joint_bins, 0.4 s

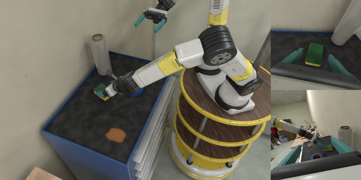R joints 42 -6 -9 135 76 84 44, 450 -236 266, 71 69 -13, 70 -72 1, 110. L joints 7 36 18 98 51 26 84, 727 -45 66, 42 -64 -65, -83 -55 1, 93. Camera 713 699 819, -13 -67 -73, -97 24 -5

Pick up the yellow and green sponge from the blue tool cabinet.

128 128 128 128 128 128 128 255 125 147 133 120 132 116 120 216
